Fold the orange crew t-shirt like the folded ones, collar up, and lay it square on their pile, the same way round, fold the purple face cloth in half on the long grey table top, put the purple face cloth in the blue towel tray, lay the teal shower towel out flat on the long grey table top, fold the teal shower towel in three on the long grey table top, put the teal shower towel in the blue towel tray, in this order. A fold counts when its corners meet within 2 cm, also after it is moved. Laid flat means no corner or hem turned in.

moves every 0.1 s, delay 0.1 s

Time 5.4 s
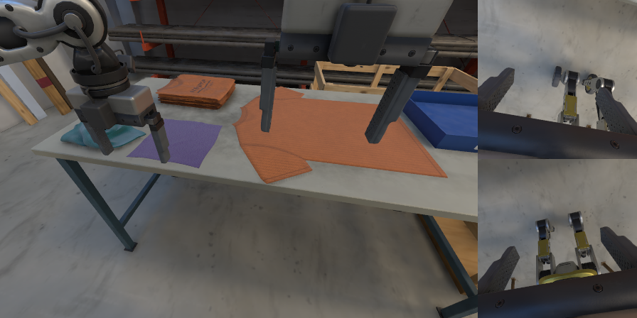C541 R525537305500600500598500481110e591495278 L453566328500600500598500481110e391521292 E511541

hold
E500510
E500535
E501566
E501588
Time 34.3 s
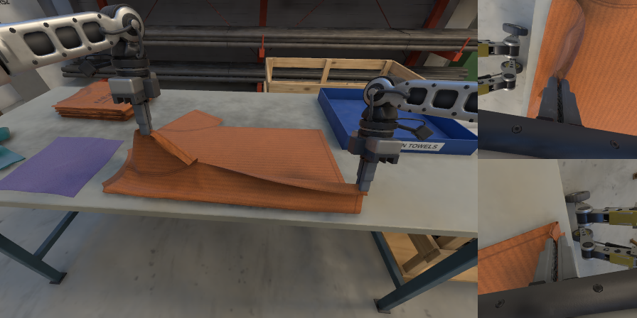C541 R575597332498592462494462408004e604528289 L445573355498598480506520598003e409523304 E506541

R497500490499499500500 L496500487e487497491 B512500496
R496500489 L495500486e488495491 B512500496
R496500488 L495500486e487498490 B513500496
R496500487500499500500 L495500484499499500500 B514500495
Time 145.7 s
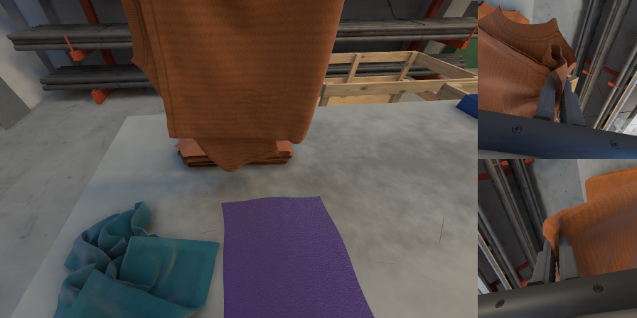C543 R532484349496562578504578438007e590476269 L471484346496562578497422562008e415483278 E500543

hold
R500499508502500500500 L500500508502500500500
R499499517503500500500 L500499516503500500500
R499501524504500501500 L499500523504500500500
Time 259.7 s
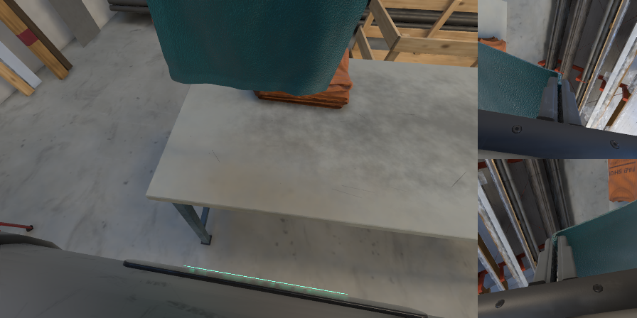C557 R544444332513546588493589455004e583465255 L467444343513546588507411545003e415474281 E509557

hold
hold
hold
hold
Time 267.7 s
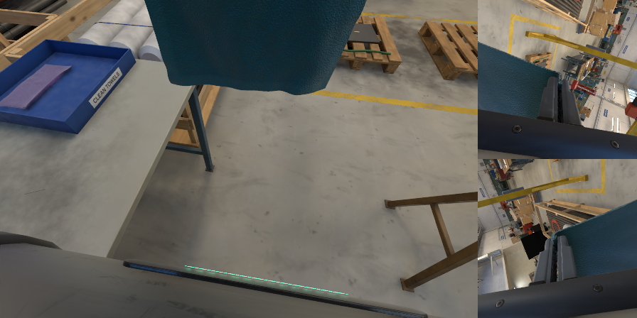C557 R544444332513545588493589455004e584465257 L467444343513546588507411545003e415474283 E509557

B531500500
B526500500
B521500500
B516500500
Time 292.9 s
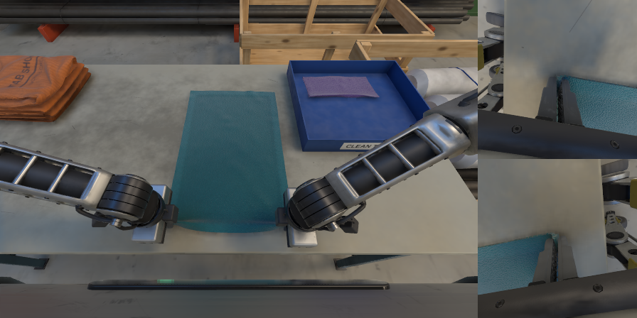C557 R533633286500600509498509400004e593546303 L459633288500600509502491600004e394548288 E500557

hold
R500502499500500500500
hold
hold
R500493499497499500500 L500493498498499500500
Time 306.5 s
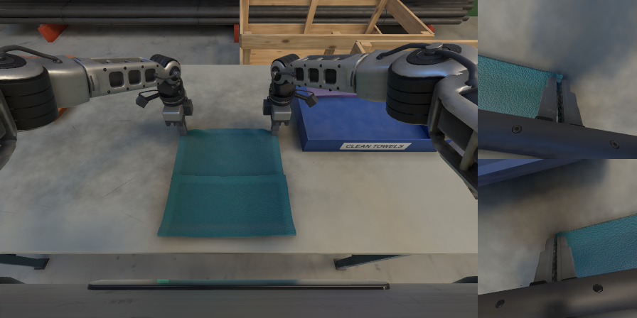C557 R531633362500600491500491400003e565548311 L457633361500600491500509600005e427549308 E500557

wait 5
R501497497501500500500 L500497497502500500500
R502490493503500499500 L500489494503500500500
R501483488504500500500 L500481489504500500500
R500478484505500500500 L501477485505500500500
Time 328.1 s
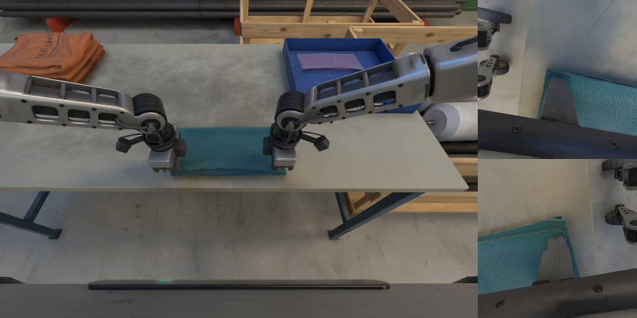C557 R528629326500600500499500400000e586536308 L458630325500600500500500600000e402539298 E500557

hold
L500503501
L500504501
R501503500 L500504500
L500504500
R502502499
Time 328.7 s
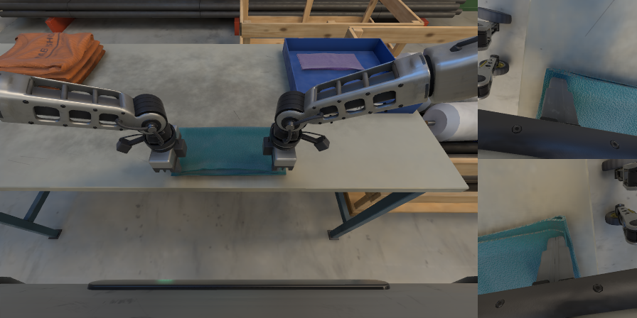C557 R528630326500600500499500400000e586536308 L458631325500600500500500600000e402539298 E500557

R504502499
R505502500 L499503501
R505502500
R505501500
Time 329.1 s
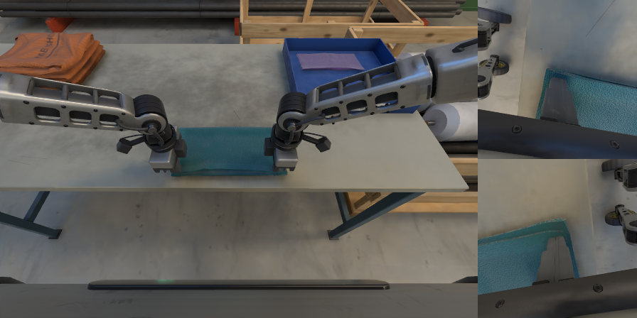C557 R529630325500600500499500400000e587536307 L458631325500600500500500600000e402539298 E500557

R505501499
R504501499
R503501500
hold
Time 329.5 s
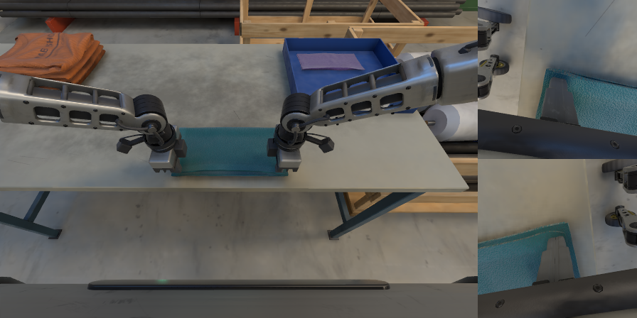C557 R531630325500600500499500400000e589536307 L458631325500600500500500600000e402539298 E500557

hold
hold
R502501500
R503501499
R503501499
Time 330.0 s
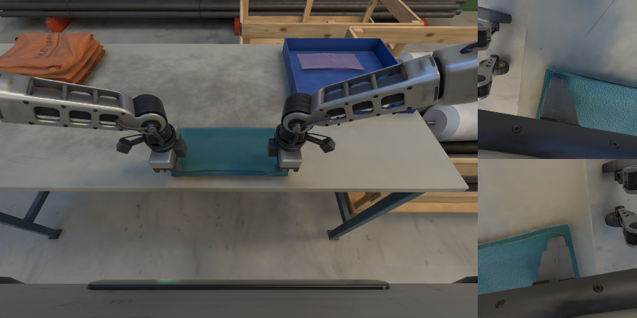C557 R532630325500600500499500400000e589536306 L458631325500600500500500600000e402539298 E500557

R503502499
R502503499
R500504500
R500504500
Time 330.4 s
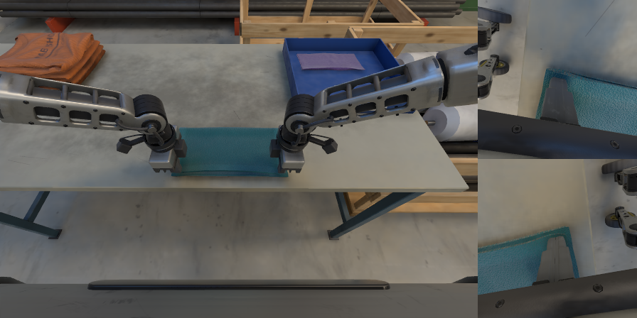C557 R533631325500600500499500400000e590536306 L458631325500600500500500600000e402539298 E500557

R500504500
hold
hold
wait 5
R500497500 L499498501
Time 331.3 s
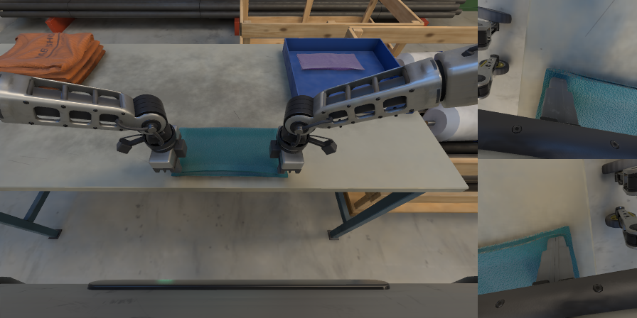C557 R533631325500600500499500400000e590536306 L458631325501600500500500600000e402539298 E500557

R500491500 L499491501
R500485501500499500500 L499485501
R499479501501499500500 L500480500
R499477500504500500500 L500478499503500500500
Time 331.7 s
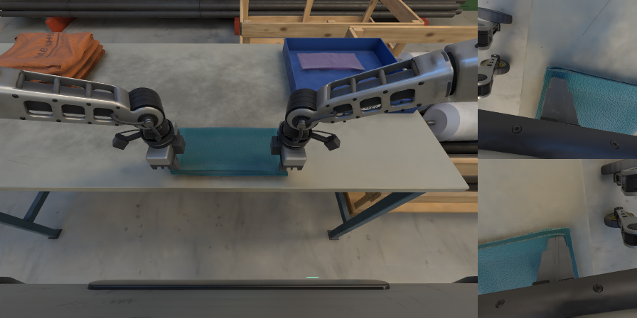C557 R533625325500600500500500400000e591532305 L458625325500600500500500600000e401536297 E500557

R499478499506500500500 L500478499506500500500
R499479497507500500500 L500479497507500500500
R500480495508500500500 L500480494507500500500
R500485495506500500500e504487497 L500484494506500500500
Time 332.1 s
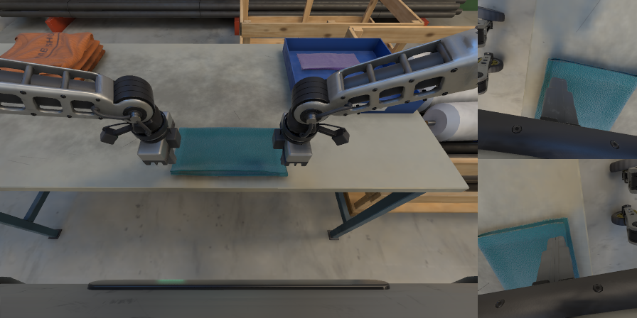C557 R532615323500599511500511401000e595526303 L458615323500599510500490599000e397531293 E500557

R500490496504500500500 L500489496505500500500
R500495498 L500496498
hold
hold
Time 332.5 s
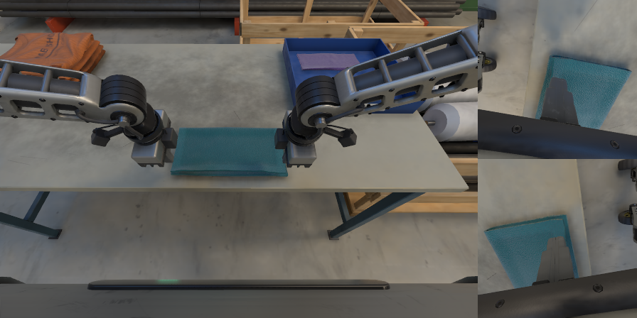C557 R533612322500599515500515401000e595524303 L458613322500599515500485599000e395530292 E500557

hold
L500500500
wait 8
R499505501500500500540 L501505501500500500540
R499510502500500500540 L502510502500500501540
R499514503500500500535 L502514502500500501539
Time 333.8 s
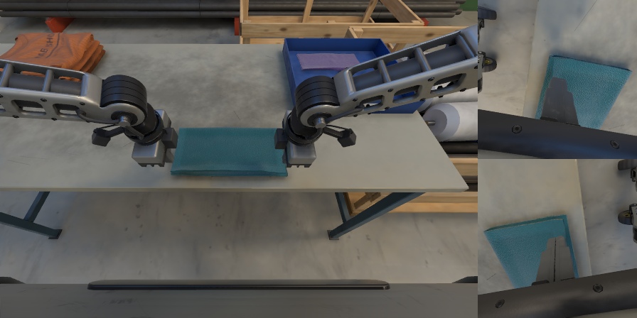C557 R532614322500599515500515401028e594525303 L459614323500599515500485599025e396531293 E500557

R499517503 L502517502
R499518502 L501518503e506507505
R499518502 L500518503e505507504
R500518502 L500518502e504508503
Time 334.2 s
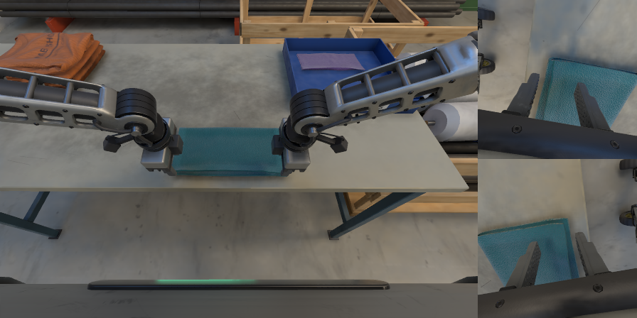C557 R532621323500599515500515401048e592530305 L459621324500599515500485599049e399534295 E500557

R500518501 L500518501
R500514500 L500514501
R500509501 L500509501
R500505500 L500505500
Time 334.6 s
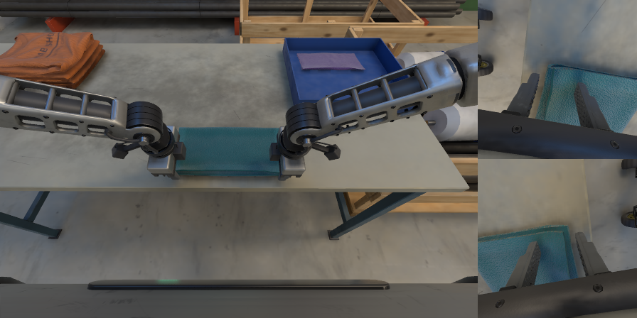C557 R532628324500599515500515401048e591534305 L459628324499599515500485599049e400538296 E500557

L500501500
hold
hold
R500500500 L500501500
R500505501 L500506501
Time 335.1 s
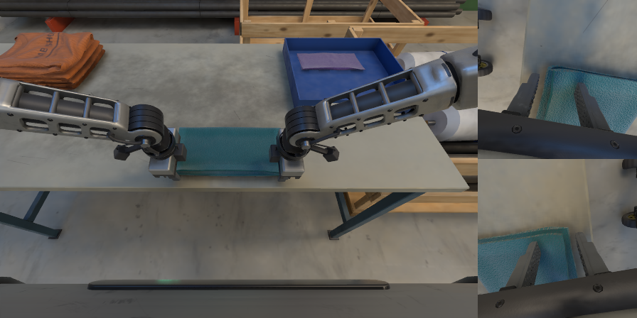C557 R532629324500599515500515401048e591534305 L459629324500599515500485599049e400538296 E500557

R500509501 L500509501
R500504501 L500504500
R500499500 L500499500
R500499500 L500499500
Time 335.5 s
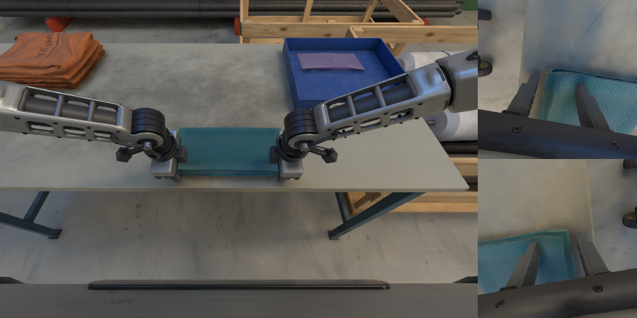C557 R532630324500599515500515401048e591536305 L459631325500599515500485599049e401539296 E500557

R500502500 L500502501
L500503501
L500503500
R500502500 L500503500
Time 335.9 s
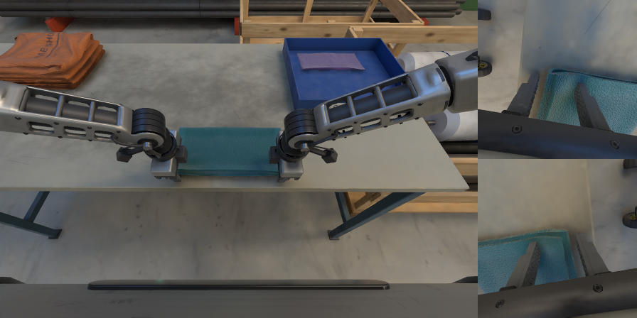C557 R532631324500599515500515401048e591536305 L459631325500599515500485599049e401540296 E500557

hold
L500502500
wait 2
R500501500500500500491 L500501500500500500491
hold
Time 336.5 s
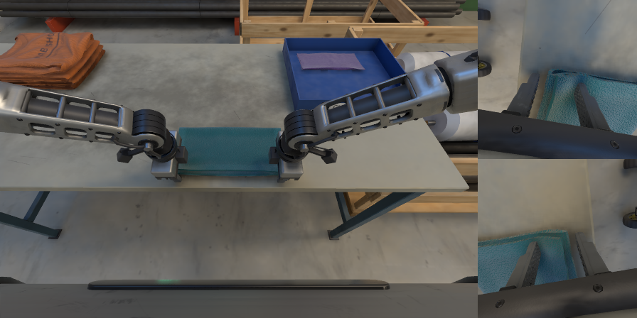C557 R532631324500599515500515401048e590536306 L459632325500599515500485599048e401540297 E500557

R500501500500500500491 L500502499499500500491
hold
R500502500500500500491 L500503499499500500491
R500503500
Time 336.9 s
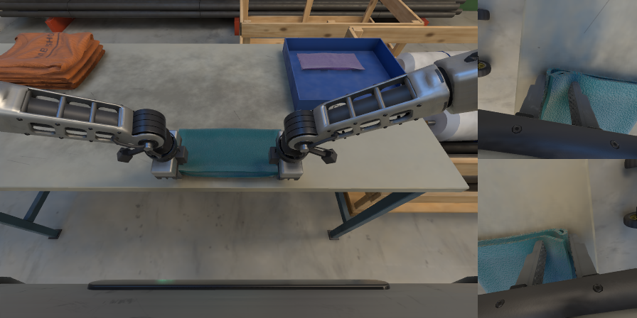C557 R532631325500599515500515401024e590536306 L459632325500599515500485599024e401540297 E500557

R501503500499500500491 L499503500499500500491
hold
R501503501500500499493 L499503500500500500492
hold
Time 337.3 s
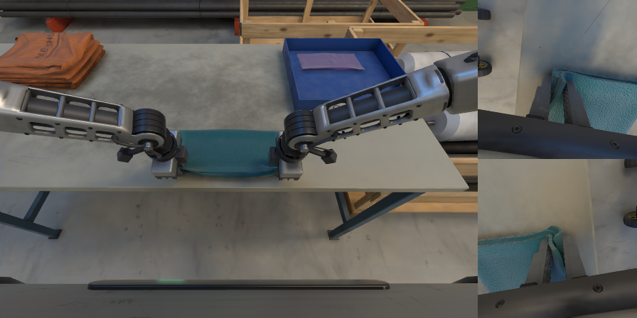C557 R532631325499599515500515401012e590536306 L459631325500599515500485599013e401540297 E500557

R501504500499500499495 L499505500499500500495
L499504500
R502504500499500500496
L499504500
